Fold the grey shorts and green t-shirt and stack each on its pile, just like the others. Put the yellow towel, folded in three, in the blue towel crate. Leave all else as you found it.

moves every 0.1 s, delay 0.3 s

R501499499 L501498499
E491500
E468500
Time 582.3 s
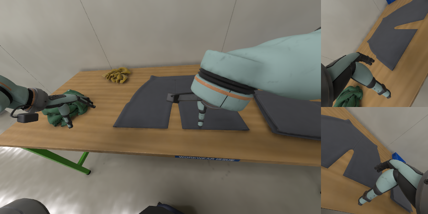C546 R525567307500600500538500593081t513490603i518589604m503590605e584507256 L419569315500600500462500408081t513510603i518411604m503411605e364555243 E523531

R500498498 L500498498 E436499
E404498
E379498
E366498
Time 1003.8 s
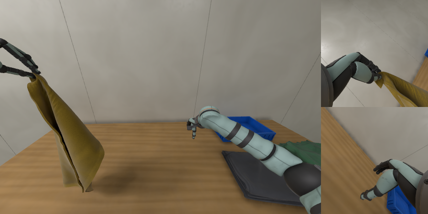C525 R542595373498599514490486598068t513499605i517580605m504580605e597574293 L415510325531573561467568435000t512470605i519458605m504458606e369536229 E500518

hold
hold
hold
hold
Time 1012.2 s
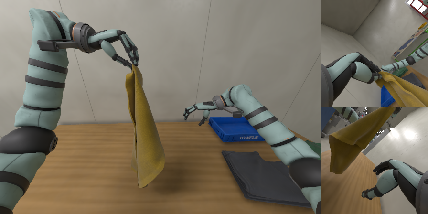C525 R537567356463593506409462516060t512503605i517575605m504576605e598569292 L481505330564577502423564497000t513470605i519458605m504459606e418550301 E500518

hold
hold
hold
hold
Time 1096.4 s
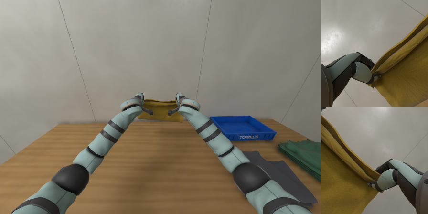C526 R525564399499570572498428570005t510530604i518547606m504548606e568584299 L472563398499569572502572431004t513468603i518450606m503451606e432585299 E500518

hold
hold
hold
hold
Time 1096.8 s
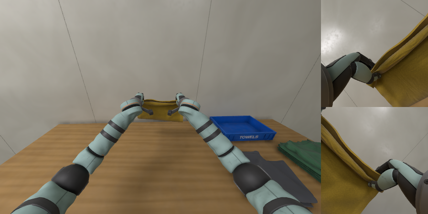C526 R525564399499570572498428570005t510530604i518547606m504548606e568584299 L472563398499569572502572431004t513468603i518450606m503451606e432585299 E500518

hold
hold
hold
hold
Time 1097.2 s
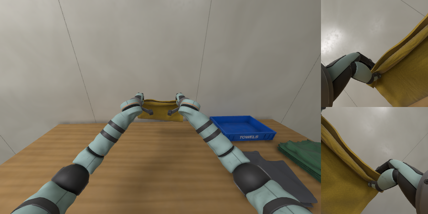C526 R525564399499570572498428570005t510530604i518547606m504548606e568584299 L472563398499569572502572431004t513468603i518450606m503451606e432585299 E500518

hold
L499497498
R500497499
hold
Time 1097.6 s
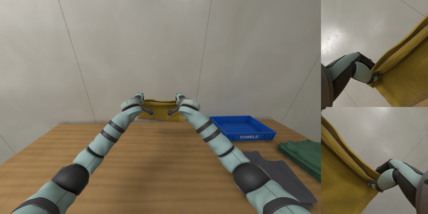C526 R525564399499570572498428570005t510530604i518547606m504548606e568584299 L472563398499569572502572431004t513468603i518450606m503451606e432585299 E500518

R500497498e501503503 L500497498e500502504
Re501506506 Le501506506
R501498499e500508507 Le502508507
R501496499e499508507 Le502507507
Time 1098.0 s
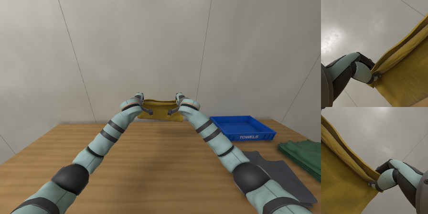C526 R525564399499570572498428570005t510530604i518547606m504548606e568584299 L472563398499569572502572431004t513468603i518450606m503451606e432585299 E500518

R500496498501500500500e498510508 Le502509508
R500496497e498511509 Le502510509
Re498511510 L499496498e502511511
Re498512511 Le503511512
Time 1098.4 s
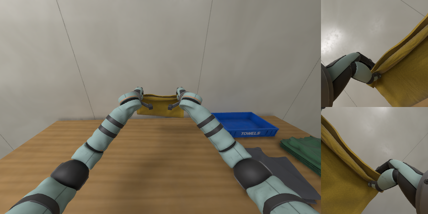C527 R525557395499570571498428570005t510530604i518547606m504548606e568581299 L472557395499570572502572430004t513468603i518450606m503451606e432583298 E500518

Re497512512 L500496498e504512512
Re497512512 L500496498e504512512
Re496512512 Le504512512
Re496512512 Le504512512
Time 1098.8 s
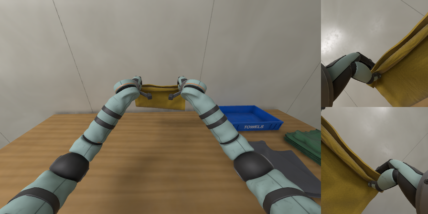C529 R525547390499570572498428570005t510530604i518547606m504548606e567577298 L472547389499570572502572430004t513468603i518450606m503451606e433578297 E500518

Re496512512 Le505512512
Re496512512 Le505512513
Re495512513 Le505512513
Re495512513 L500498498e505512513
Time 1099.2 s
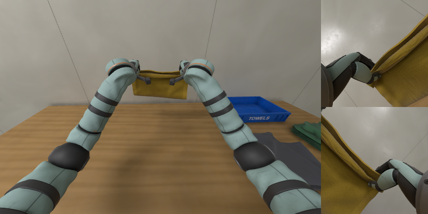C532 R525535383499570572498428570005t510530604i518547606m504548606e565571296 L472535382499570572502572430004t513468603i518450606m503451606e435572296 E500518

R500498498e495511513 Le506511513
Re495510512 Le506510512
R500498498e495509510 L500498498e504508510
Re496507508 Le503507508
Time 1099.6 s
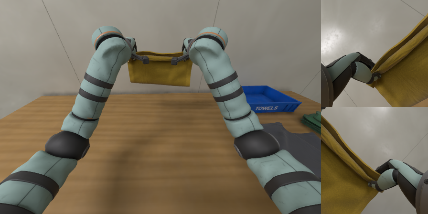C536 R525522375499570572498428570005t510530604i518547606m504548606e563563294 L472521374499570572502572430004t513468603i518450606m503451606e437564294 E500518

R500499498e498506506 L500499498e503506506
Re499505504 Le502505504
L500500499
R500500499e500504502 Le500504502
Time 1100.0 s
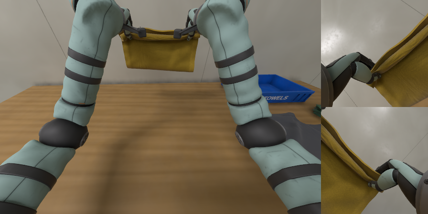C539 R525511368499570572498428570005t510530604i518547606m504548606e561556292 L472511368499569572502572431004t513468603i518450606m503451606e440557292 E500518

hold
hold
hold
hold
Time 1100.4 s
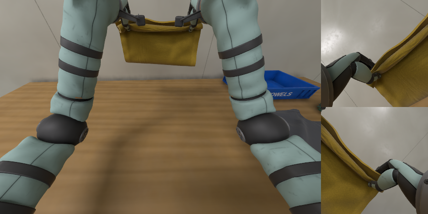C540 R525506366499569572498428569005t510530604i518547606m504548606e560552291 L472506365499569572502572431004t513468603i518450606m503451606e441553291 E500518

R500499498
hold
hold
hold
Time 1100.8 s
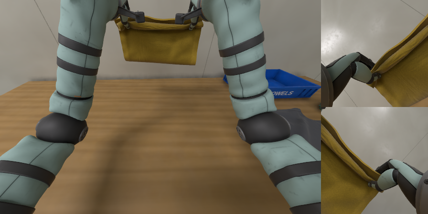C540 R525506366499569572498428569005t510530604i518547606m504548606e560552290 L472506365499569572502572431004t513468603i518450606m503451606e441553291 E500518

hold
hold
hold
hold
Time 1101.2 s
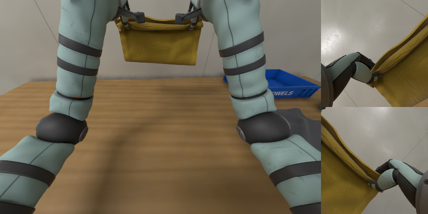C540 R525506366499569572498428569005t510530604i518547606m504548606e560552290 L472506365499569572502572431004t513468603i518450606m503451606e441553291 E500518

hold
hold
hold
hold
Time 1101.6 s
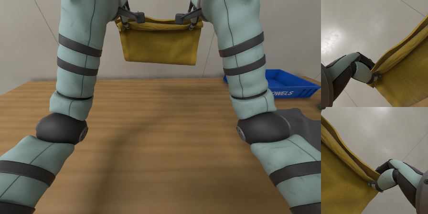C540 R525506366499569572498428569005t510530604i518547606m504548606e560552290 L472506365499569572502572431004t513468603i518450606m503451606e441553291 E500518

hold
hold
hold
hold
Le495499500
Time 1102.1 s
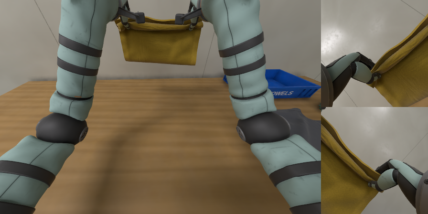C540 R525506366499569572498428569005t510530604i518547606m504548606e560552290 L472506365499569572502572431004t513468603i518450606m503451606e441553291 E500518

L500498498e481491499
Le468481498
Le463476495
Le466472493
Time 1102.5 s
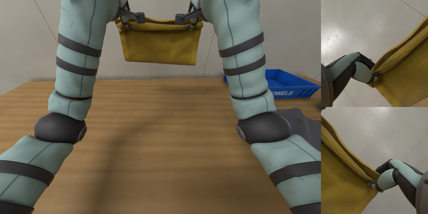C540 R525506366499570572498428569005t510530604i518547606m504548606e560552290 L472506365499569572502572431004t513468603i518450606m503451606e440553291 E500518

Le469469490
Le475467489
Le479466487
Le484465486
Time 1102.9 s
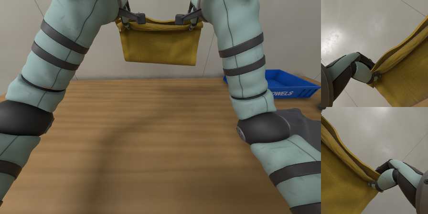C540 R525506366499569572498428569005t510530604i518547606m504548606e560552290 L472506365498569572502572431004t513468603i518450606m503451606e426542289 E500518

Le488466485
Re501500500 Le492466484
Le495467483
Le500474487
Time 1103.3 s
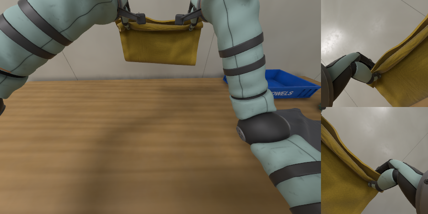C540 R525507366499569572498428569005t510530604i518547606m504548606e560552291 L472506365498569572502572431004t513468603i518450606m503451606e416527283 E500518

hold
hold
hold
hold
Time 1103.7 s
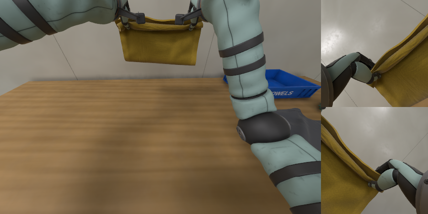C540 R525506366499569572498428569005t510530604i518547606m504548606e560552291 L472506365499569572502572431004t513468603i518450606m503451606e413513276 E500518

L500498498
hold
Re509496499
R500498498e524486498
Re533477496
Re534473494
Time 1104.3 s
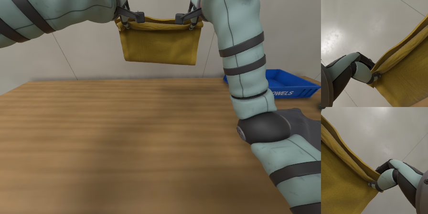C540 R525506366499570572498428570005t510530604i518547606m504548606e560552291 L472506365499569572502572431004t513468603i518450606m503451606e413512275 E500518

Re530470492
Re527469489
Re521467488
R501498498e518466486
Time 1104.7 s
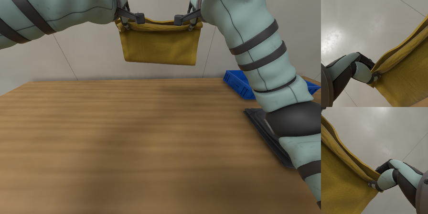C540 R525506366499569572498428569005t510530604i518547606m504548606e572543289 L472506365499569572502572431004t513468603i518450606m503451606e413512275 E500518

Re514466485
Re510467485
Re505468484
Re502471485
